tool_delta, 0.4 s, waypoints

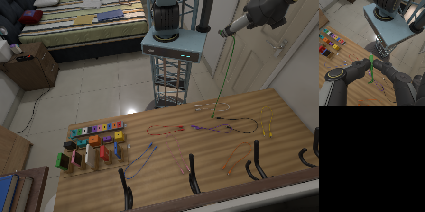R 232 291 528, -43 77 47, 74 0 68, 1, tips 0 -14 174, 30 125 157, 0 11 178, -30 114 166. Camera 1016, -3 81 58, 100 4 0

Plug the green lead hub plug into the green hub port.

R500500500500500500499t500529483i500501499m500453467r500505496
